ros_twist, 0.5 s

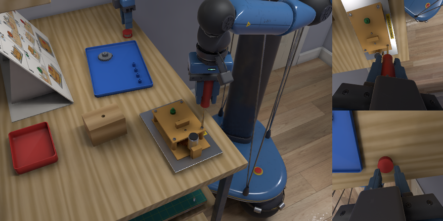R 20 -517 55, 0 0 -100, -69 -72 0, 30. L 466 -85 178, 0 0 -100, -38 93 0, 27. Base. Camera 1045 14 723, -66 -23 -72, -34 94 0

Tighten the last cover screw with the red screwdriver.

right_twist: {linear: {x: 0.000, y: 0.000, z: 0.000}, angular: {x: 0.00, y: 0.00, z: 0.00}}
right_gripper: {position: 0.030}
left_twist: {linear: {x: 0.001, y: -0.001, z: 0.000}, angular: {x: 0.01, y: 0.00, z: -1.55}}
left_gripper: {position: 0.000}
cmd_vel: {linear: {x: 0.000, y: 0.000}, angular: {z: 0.000}}
